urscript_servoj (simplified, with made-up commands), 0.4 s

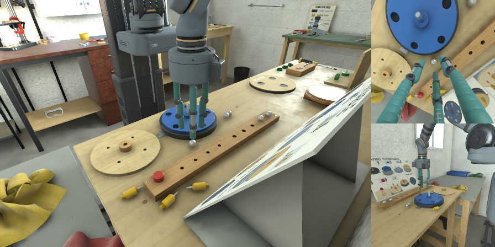R joints 24 -6 44 97 -12 46 -24, 578 -186 921, -1 1 -100, 11 99 0, 47. Torso joints 817. Base. Camera 911 -472 1213, -66 52 -54, 63 77 -3
servoj([0.4232, -0.1083, 0.7653, 1.6987, -0.2082, 0.8049, -0.4182])
rq_move(162)
set_torso([0.817])
set_base([0.000, 0.000, 0.0000])

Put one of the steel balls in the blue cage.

servoj([0.4236, -0.1050, 0.7771, 1.6837, -0.2031, 0.7920, -0.4129])
